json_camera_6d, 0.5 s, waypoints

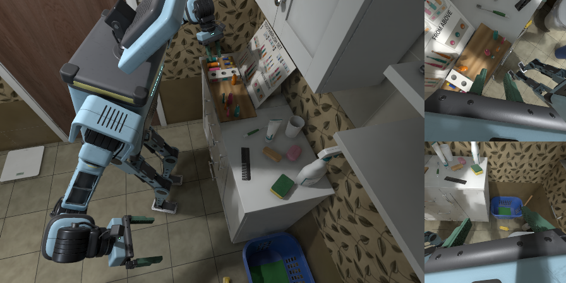R -172 284 671, 77 20 61, 35 65 -67, 110. L 13 -402 1090, 23 74 63, -83 48 -27, 38. Base. Camera 974, 1 -55 -84
{"right": {"position": [-0.172, 0.284, 0.671], "rotation": [0.532, -0.730, -0.429, 0.355, 0.653, -0.670], "gripper": 0.110}, "left": {"position": [0.013, -0.402, 1.090], "rotation": [0.503, 0.463, -0.730, -0.834, 0.481, -0.269], "gripper": 0.038}, "base": [0.000, 0.000, 0.000]}

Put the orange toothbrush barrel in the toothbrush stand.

{"right": {"position": [-0.171, 0.284, 0.671], "rotation": [0.532, -0.730, -0.429, 0.355, 0.652, -0.670], "gripper": 0.110}, "left": {"position": [0.022, -0.455, 1.207], "rotation": [0.867, 0.375, -0.328, -0.493, 0.742, -0.455], "gripper": 0.038}, "base": [0.000, 0.000, 0.000]}
